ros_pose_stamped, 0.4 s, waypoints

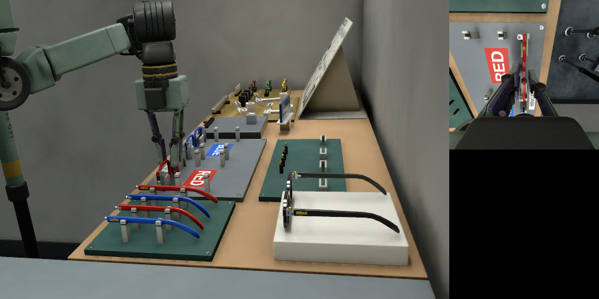R 608 -45 856, 0 0 -100, -100 -1 0, 16. Camera 903 -825 1119, -22 93 -30, 98 21 -7
pose: {position: {x: 0.6082, y: -0.0448, z: 0.8558}, orientation: {x: -0.711, y: 0.703, z: 0.000, w: 0.000}}
gripper: {position: 0.0160}

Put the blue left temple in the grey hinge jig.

pose: {position: {x: 0.6084, y: -0.0483, z: 0.8802}, orientation: {x: -0.782, y: 0.623, z: 0.011, w: 0.008}}
